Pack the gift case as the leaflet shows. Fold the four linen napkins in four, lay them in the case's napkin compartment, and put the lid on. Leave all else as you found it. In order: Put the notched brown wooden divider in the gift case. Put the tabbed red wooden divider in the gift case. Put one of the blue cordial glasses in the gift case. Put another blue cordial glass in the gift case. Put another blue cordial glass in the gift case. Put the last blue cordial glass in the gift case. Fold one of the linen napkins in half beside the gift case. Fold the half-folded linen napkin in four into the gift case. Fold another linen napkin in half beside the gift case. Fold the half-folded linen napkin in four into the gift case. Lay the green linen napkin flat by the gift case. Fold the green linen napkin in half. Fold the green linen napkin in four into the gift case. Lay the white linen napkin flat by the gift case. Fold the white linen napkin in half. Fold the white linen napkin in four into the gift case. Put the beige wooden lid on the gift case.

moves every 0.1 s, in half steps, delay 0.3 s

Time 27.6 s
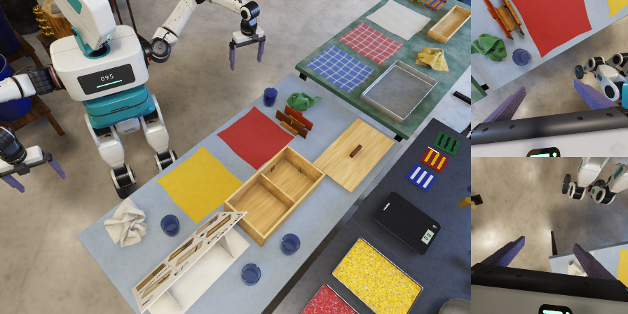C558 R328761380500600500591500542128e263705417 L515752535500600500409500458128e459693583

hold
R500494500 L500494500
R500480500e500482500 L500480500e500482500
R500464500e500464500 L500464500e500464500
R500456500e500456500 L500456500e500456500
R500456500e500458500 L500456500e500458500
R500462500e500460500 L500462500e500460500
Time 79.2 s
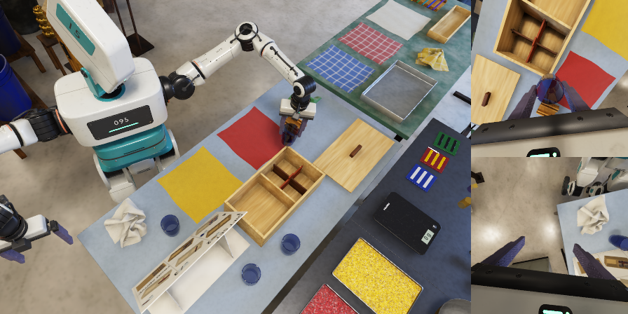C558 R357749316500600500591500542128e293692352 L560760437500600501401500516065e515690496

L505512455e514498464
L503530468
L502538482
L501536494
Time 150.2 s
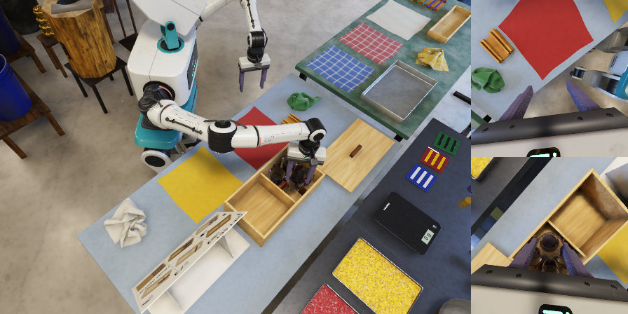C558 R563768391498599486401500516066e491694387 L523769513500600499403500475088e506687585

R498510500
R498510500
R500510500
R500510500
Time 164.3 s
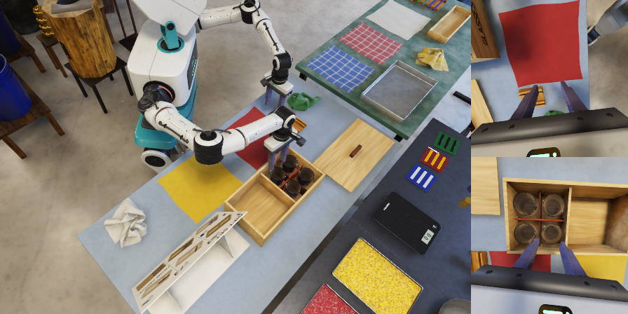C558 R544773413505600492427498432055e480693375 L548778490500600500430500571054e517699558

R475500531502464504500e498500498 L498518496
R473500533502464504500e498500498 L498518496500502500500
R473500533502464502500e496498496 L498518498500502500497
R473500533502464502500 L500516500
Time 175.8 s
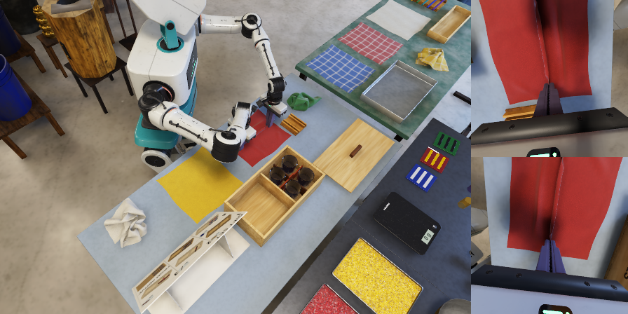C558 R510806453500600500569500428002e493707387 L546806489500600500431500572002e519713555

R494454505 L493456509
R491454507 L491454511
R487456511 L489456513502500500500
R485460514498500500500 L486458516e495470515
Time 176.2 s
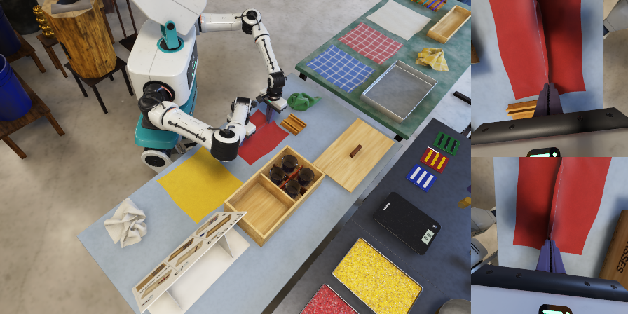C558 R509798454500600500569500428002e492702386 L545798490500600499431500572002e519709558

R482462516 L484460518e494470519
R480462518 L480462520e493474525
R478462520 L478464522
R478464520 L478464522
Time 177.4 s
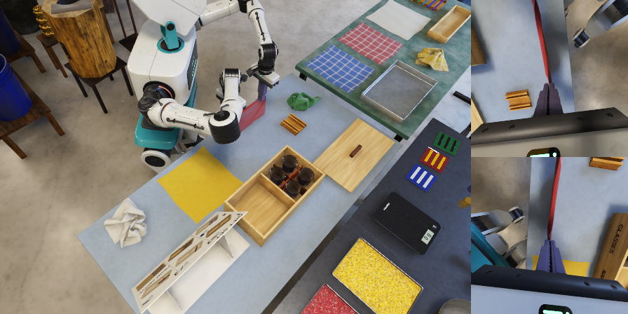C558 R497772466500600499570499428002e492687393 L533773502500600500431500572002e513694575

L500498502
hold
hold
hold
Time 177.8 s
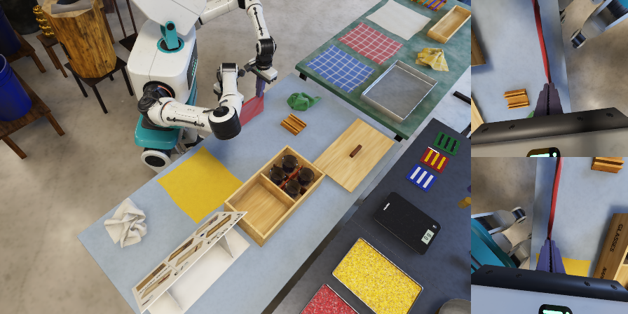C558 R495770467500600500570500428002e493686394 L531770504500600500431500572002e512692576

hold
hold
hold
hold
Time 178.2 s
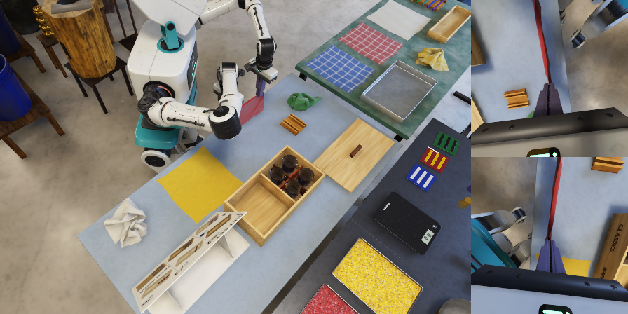C558 R495770467500600500570500428002e493686394 L531770504500600500431500572002e512692576

hold
hold
hold
hold
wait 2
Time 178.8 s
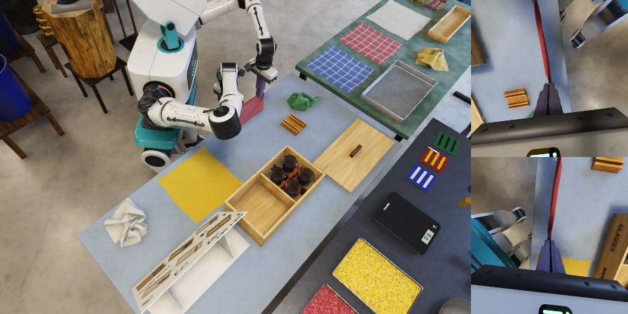C558 R495770467500600500570500428002e493686394 L531770504500600500431500572002e512692576

R502506498 L502506500502500502500
R504512496502500502500 L504514498
R507520491 L508520495502498502500
R509524491504498504500 L509522493504498502500
R509526491504498504500 L511526491504498504500
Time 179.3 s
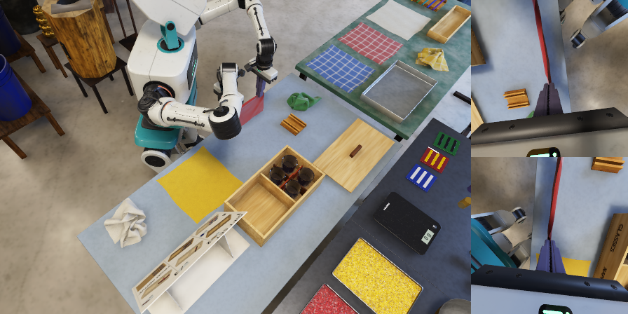C558 R495770467500600500570500428002e493687393 L532771504499600501431499572002e513693575

R511528487504498504500 L511528491504498504500
R513528487 L513528489
R514526484502500502500 L515528486502500500500
R516526484 L519526486
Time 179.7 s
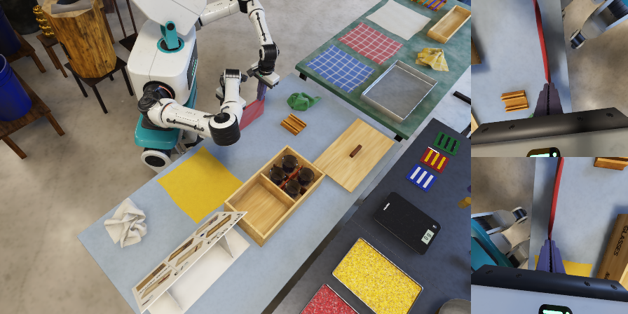C558 R497776465497600503570504429002e492692390 L534776502496600503430495571002e515696570

R516526482 L518524484500500500500
R516526482 L518524484
R516524482 L516526484e507510471
R516524482500500502500 L516526484502500500500
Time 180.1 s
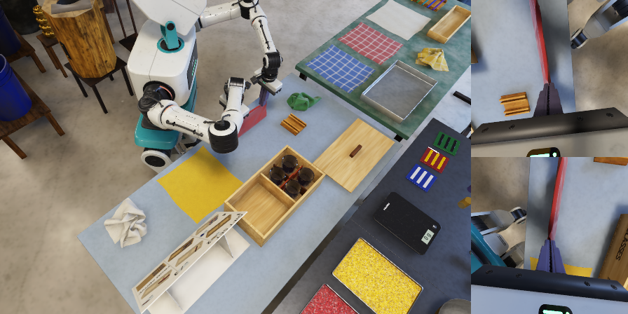C558 R501782462496600505570506429002e491696387 L537782499495600505430494571002e517700565

R516524482 L518524484
R516524484 L518524484
R516524484 L518524484
R516524482500500500500 L518524484500500500500
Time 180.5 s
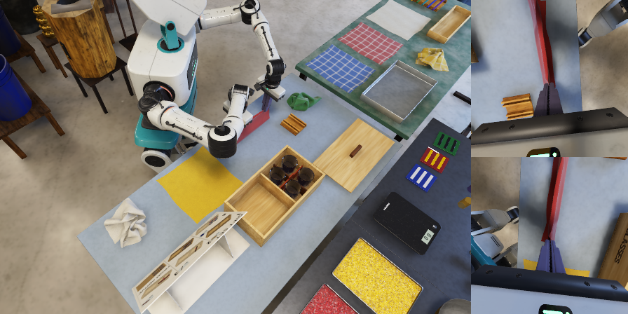C558 R504787458495600505570507429002e491700384 L540787495495600505430493571002e518703559

R518524480 L518524484
R518524482 L518522484502500500500
R518524482502500502500 L518522484502500500500
R516522482 L518524482502500500500
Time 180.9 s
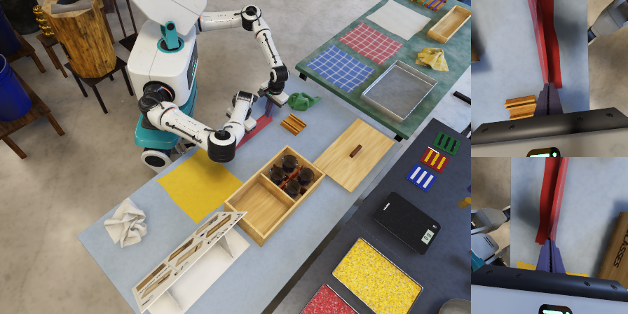C558 R508792455495600505570507429002e490703382 L544793492494600505430492571002e519707554

R518522480e495508492 L518522482502500500500
R518522482500500502500e497506494 L520522482
R518522482e497508494 L520522482502500500500
R518520480502500502500 L520522482502500502500
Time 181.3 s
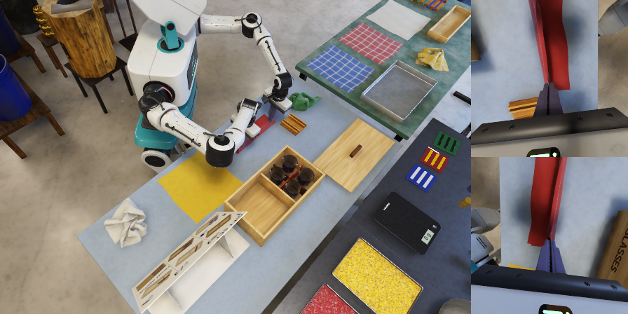C558 R512797451494600506570509429002e489706381 L548798488493600507430491571002e519712547

R520518480 L520518482
R520514480 L520514482
R516510482 L518510484
R513508487 L513508489
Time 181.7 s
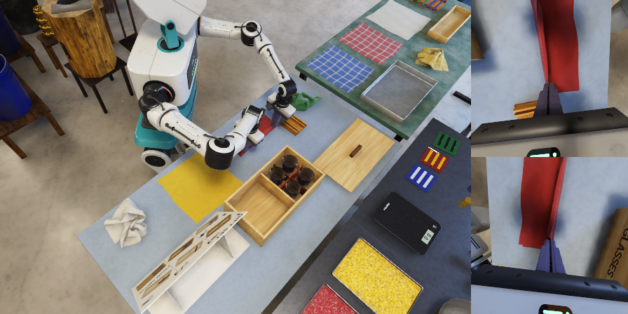C558 R516802447493599508570510430002e488708379 L552802484492599508430489570002e518716538

R509506491 L509504493
L506502495
hold
hold
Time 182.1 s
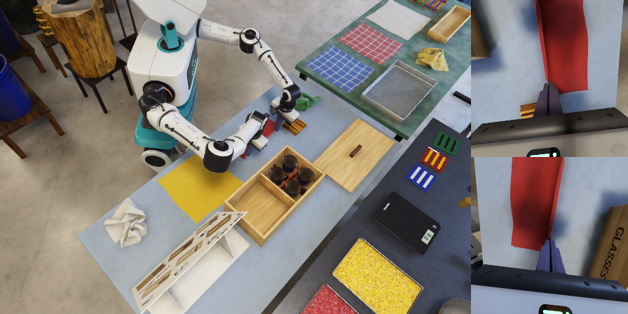C558 R520804443493599508570511430002e487710379 L556804481492599508430489570002e517719533

R500498500500500500520 L500500502500500500520
hold
L502500500
hold
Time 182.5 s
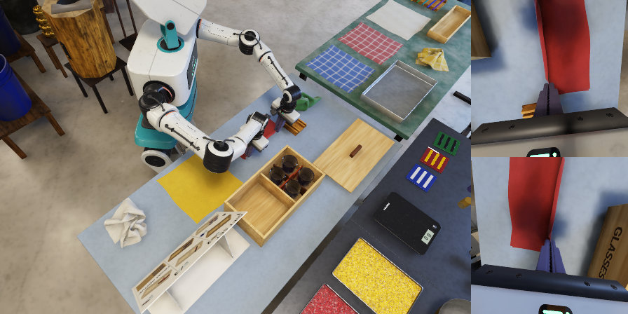C558 R520804443493599508570510430002e487710379 L556805480492599508430489571002e517719533

hold
hold
R504496498 L502496496
R507490493 L505490491
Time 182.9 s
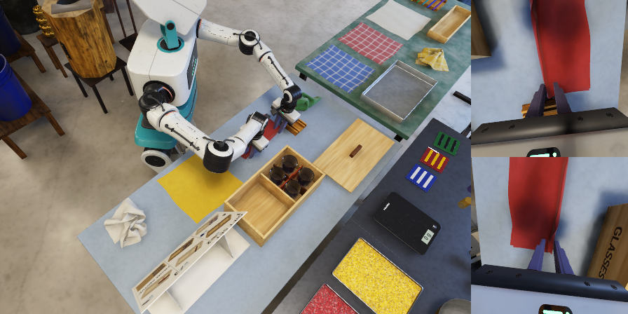C558 R520804443493599508570510430022e487710379 L556805480492599508430489571022e517719532

R511484489 L509484489
R513482489 L511482487500500498500
R513478489498500500500 L513478487
R511474489 L511472487498500498500
R509470493496500498500 L507468491496500496500
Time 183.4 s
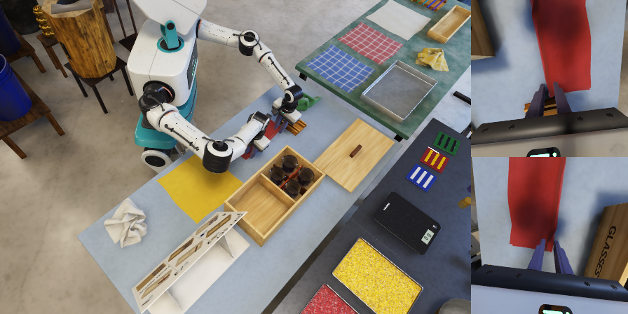C558 R521802442493599508570510430022e486708378 L558802478492599508430489571022e516718529

R506468495496500496500 L506468497495500494500
R502466500495500494500 L504468500496500496500
R502466498495500494500e498490500 L502466498496500496500e504472516
R504466498496500496500e498476504 L502466498496500496500
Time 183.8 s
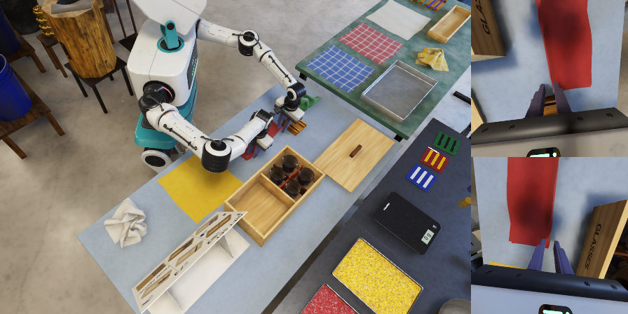C558 R524796439494600506570508429022e486705378 L560796476495600506430492571022e516715530

R502468498496500496500 L502466498496500496500
R502470498496500496500 L502468498496500496500
R502474498496500496500 L500474498498500496500
R500480500 L500482498498500498500
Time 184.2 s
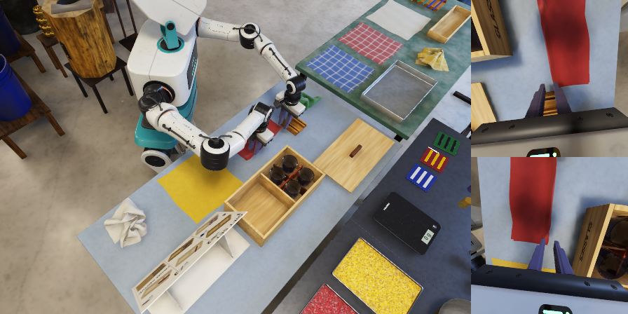C558 R524788439498600503570503429022e485700378 L560789476498600502430497571022e517709534

R500486500 L502486500498500498500
hold
hold
hold
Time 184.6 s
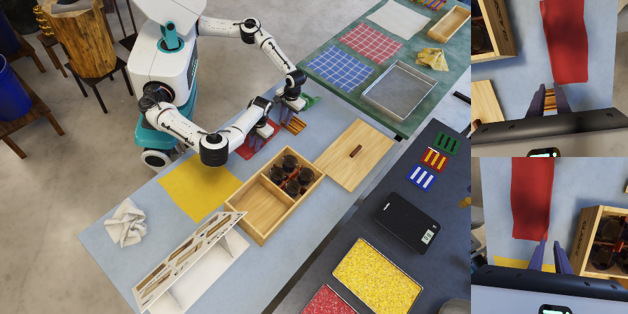C558 R524783439500600500571500429022e484698378 L561783475500600500429500571022e518707537

hold
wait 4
R500500504500506500536 L501498506500498500530
R501500508500514500500 L501496512500496500500
R501500514500520500500 L504494520500494500500
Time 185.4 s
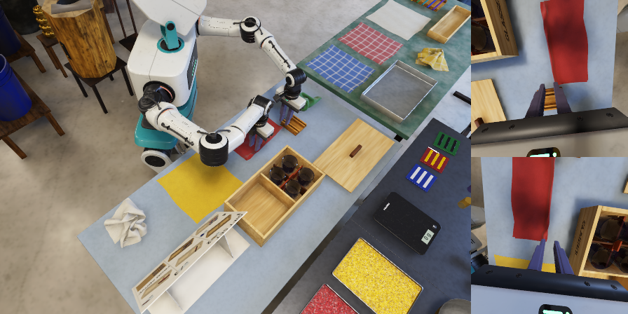C558 R524783439500600500571500429022e484698378 L561783475501600500429501571022e518707537

R502502516500524500500 L504492524500492500500
R502502518500528500500 L505492528500490500500
R502500520500530498500 L505492530500490500500
R502500522500530498500 L505490532500490502500e500486524
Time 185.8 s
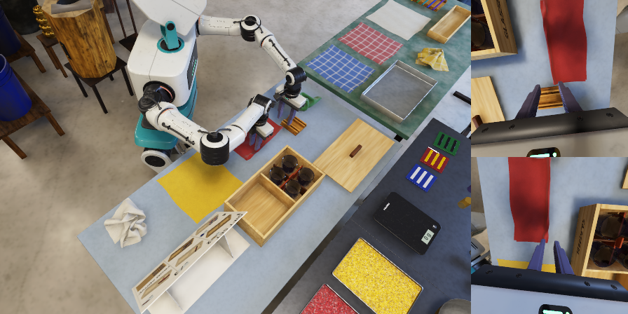C558 R525783441499600500562500421043e486698379 L561782478501600500427501568052e518706540

R502502520500532500500 L503490532500490502500
R502502520500532500500 L505492532500490500500
R502502520500532500500 L505492530500490500500
R502500522500532500500e512490519 L505490532500490500500
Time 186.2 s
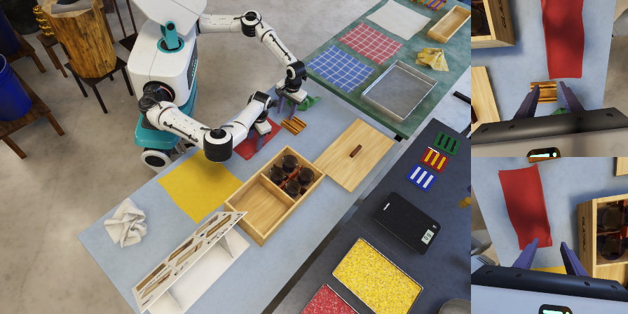C558 R525783445500600500543500410058e489697383 L562780485500600500422500563052e518703546

R500500522500532500500 L503490532500488500500
R500502522500530500500 L505492532500488500500
R502504520500530500500 L505492530500490502500
R502504520500532500500 L505492530500490502500
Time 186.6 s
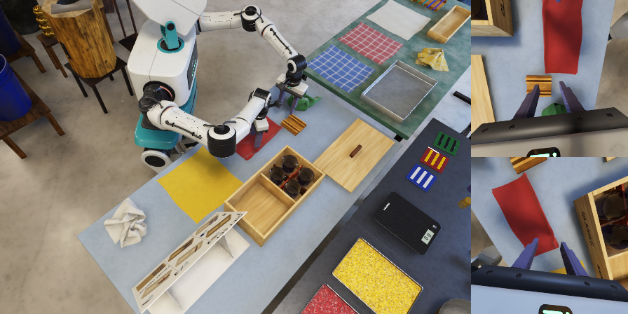C558 R526783450500600500519500402058e491696387 L563778492501600500417501556052e518702553

R502504520500532500500 L505490532500490500500
R502506522500532500500 L503490532502490500500
R504508524500532500500 L503492532502490500500
R504508524500530500500 L503494530500490500500e494486523
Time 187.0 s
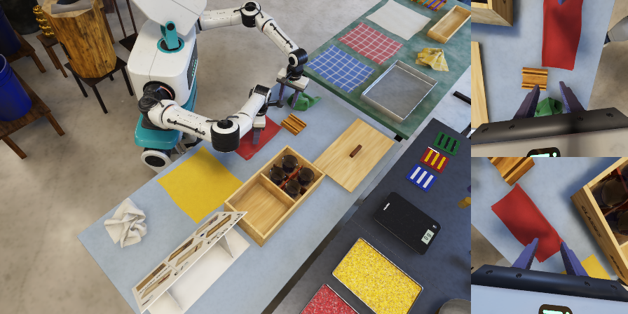C558 R526784454500600500495500400058e494696391 L564776498500600500413500549052e518701558

R505508526500530498500 L501492532500490500500e495488525
R505510526500532498500 L499490530500490500500e495494527
R504510524500532500500 L497492530500492500500e495496527
R506510523500532500500 L497494532500492502500e493494527
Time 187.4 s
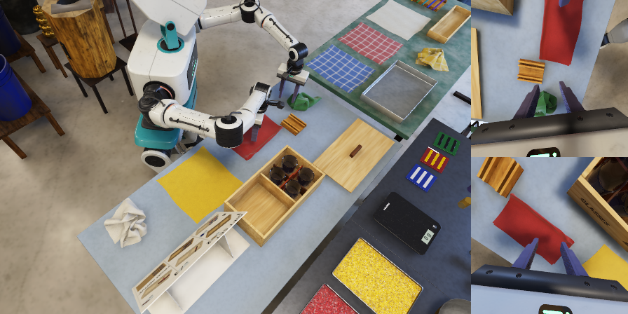C558 R527786460500600499472499404058e497696395 L565774505500600500409500542052e517699564

R505510526500532500500 L495494531500490502500
R504510524502532500500 L495494531500490500500
R504512524502530500500 L493494533500492500500
R504520522500526500500 L493494531500492500500
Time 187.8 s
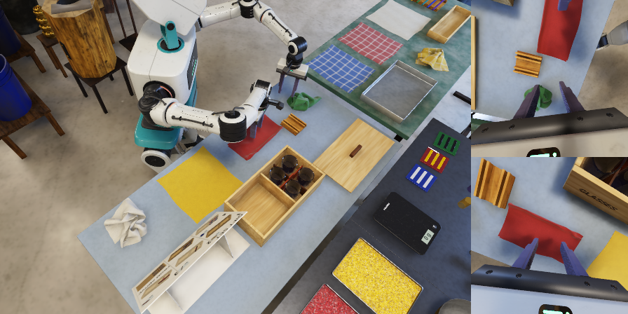C558 R528788465500600499449499414058e500697401 L564773512500600500407500536052e515698570

R504532518500522500500 L493492531500490500500
R501548508500512500500 L495494529500492500500
R500556502500504498500 L495496525500494500500
R500548500 L496496517502496502500
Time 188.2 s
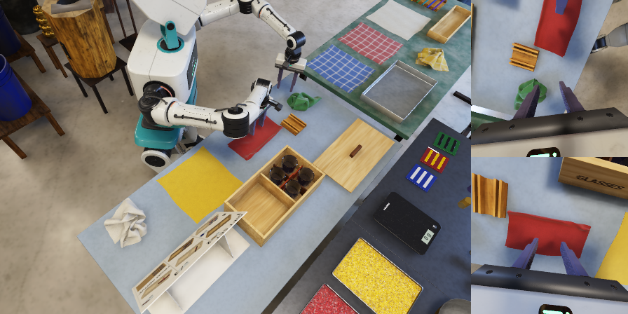C558 R529792470500600500432499427058e502699405 L563771519500600500404500529052e513697576

R500532502 L497496512502496502500
R500518500
hold
L500500500
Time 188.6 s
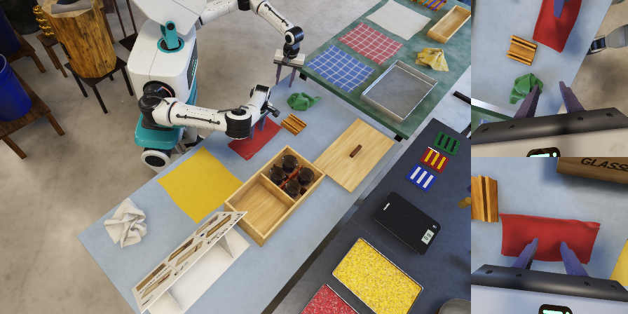C558 R529802471500600499429500430058e503705407 L562770524500600500403500525052e512696579

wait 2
R500502500
R500504500
R500506500
R500506500
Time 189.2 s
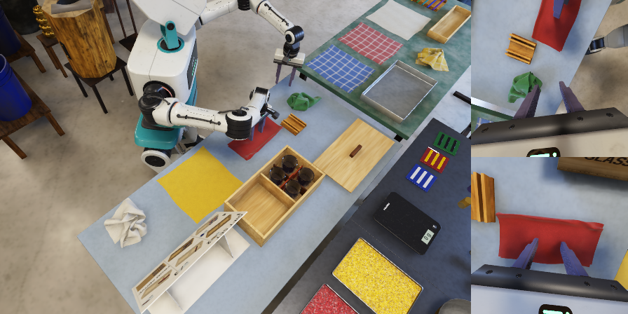C558 R529804471501600500429500430058e503705407 L562770524500600500403500524052e512696580

R500506500
R500508500
R500508500
R500506498
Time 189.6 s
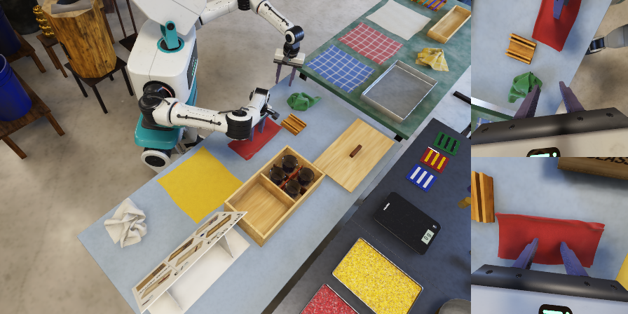C558 R529805471500600500429500430058e504706407 L562770524500600500403500524052e512696580

R500506498
R500506500
R500508500
hold
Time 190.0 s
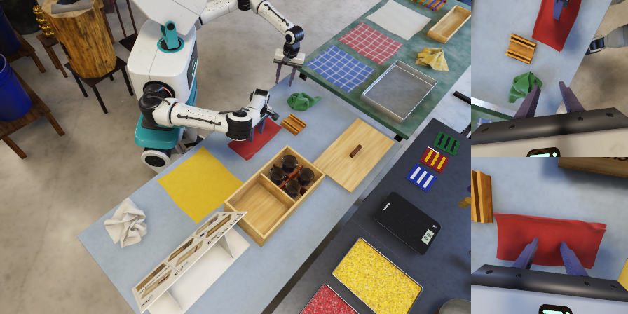C558 R529806471501600500429500430058e504707408 L562770524500600500403500524052e512696580

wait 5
R500506498500500500492
hold
hold
hold
R500508500500500500494
hold
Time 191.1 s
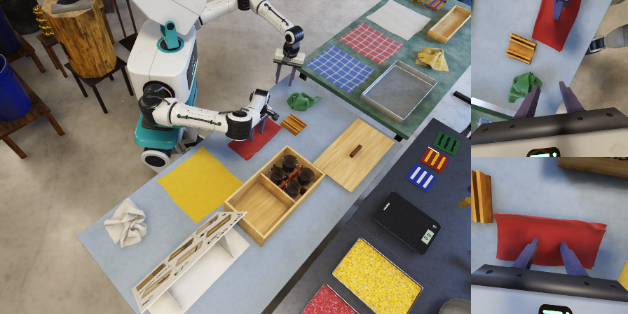C558 R529806471500600500429500430058e504707408 L562770524500600500403500524052e512696580

R500506500500500500497
hold
hold
hold
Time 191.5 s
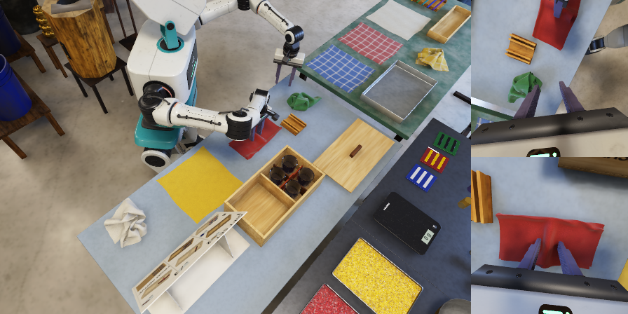C558 R529806471500600500429500430042e504707408 L562770524500600500403500524052e512696580

hold
hold
R498506498500500500492
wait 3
R500506500500500500496
hold
hold
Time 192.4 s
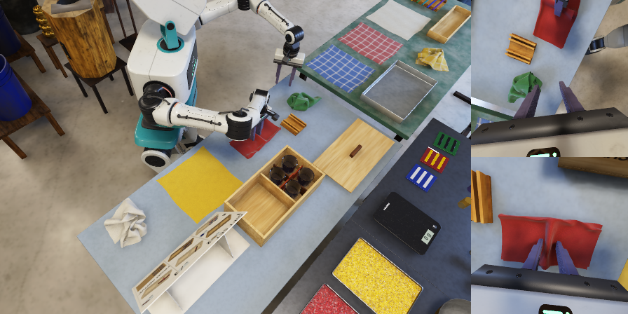C558 R529806471501600500429500430034e504707408 L562770524500600500403500524052e512696580

hold
hold
hold
hold
hold
hold
hold
hold
hold
hold
hold
hold
hold
hold
hold
hold
hold
hold
hold
hold
hold
R500508500
hold
R500506500
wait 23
R500508498500500500492
hold
R500506500
hold
R500506500500500500492
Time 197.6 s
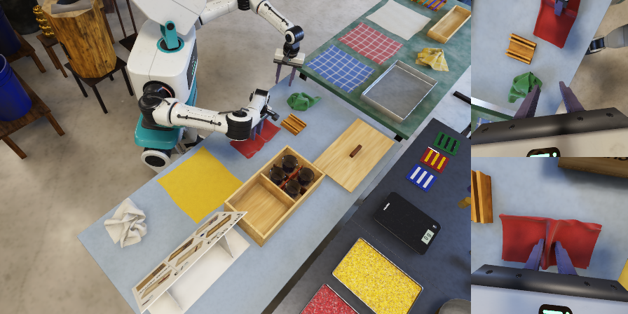C558 R529806471500600500429500430030e504707408 L562770524500600500403500524052e512696580

hold
hold
hold
hold
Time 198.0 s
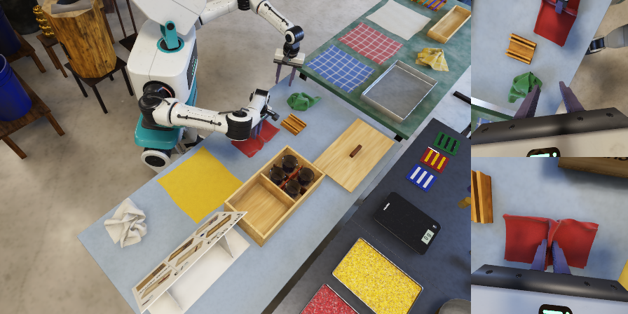C558 R529806471500600500429500430015e504707408 L562770524500600500403500524052e512696580

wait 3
R498508498500500500493
R498506498500500500493
R500506498500500500493
hold
hold
R500508500
hold
